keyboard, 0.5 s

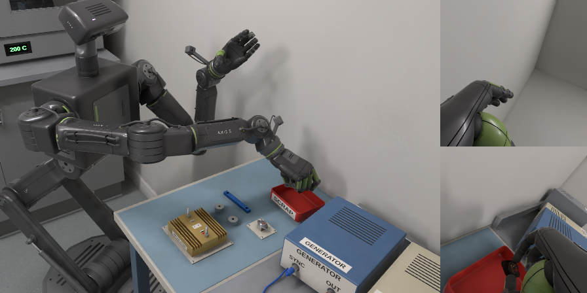R 266 696 921, 25 97 -2, 83 -22 -51, 11, tips 17 28 108, 18 63 109, 6 45 63, -10 43 56, -22 42 51. L 54 364 1110, 3 -33 -94, -67 69 -26, 96, tips 15 12 123, 21 -106 124, 4 -106 125, -13 -107 122, -28 -104 102. Base. Camera 756, 3 52 85, 100 -5 0

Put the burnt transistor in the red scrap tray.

R> a3 f25 w3 q1 l1 x11
